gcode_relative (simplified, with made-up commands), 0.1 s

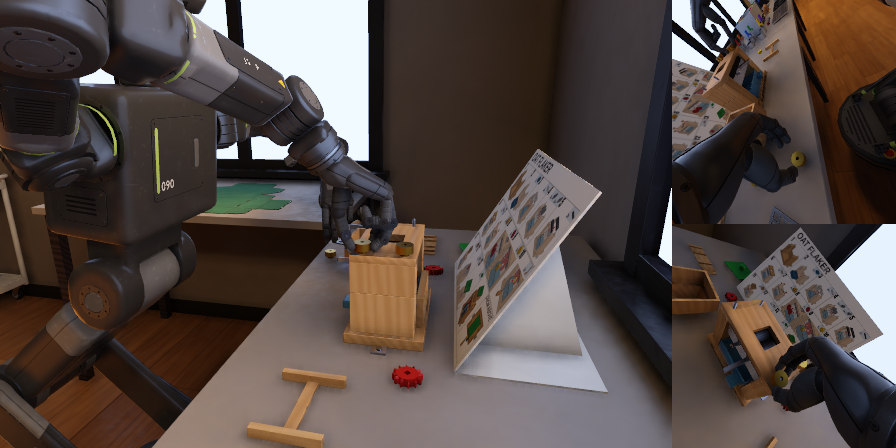R 445 -74 165, 0 0 -100, 87 50 0, 21, tips 15 28 124, 24 64 126, 6 63 126, -10 40 66, -22 39 60. L 293 278 59, 0 0 -100, -34 94 0, 37, tips 15 -21 124, 24 -73 125, 7 -73 125, -10 -40 66, -22 -39 59. Base. Camera 573 -701 377, -25 93 -28, 97 25 -2

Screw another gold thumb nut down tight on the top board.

T1 G91 G1 X-0.3 Y-0.4 Z0.9 A0.0 B0.0 C-4.6 S2.4
T1 M100 (thumb) 0.7 8.6 -4.3
T1 M100 (index) -0.3 -4.8 -2.3
T1 M100 (middle) -1.0 -5.4 -2.0
T2 G91 G1 X0.0 Y0.0 Z0.0 A0.0 B0.0 C0.0 S36.4
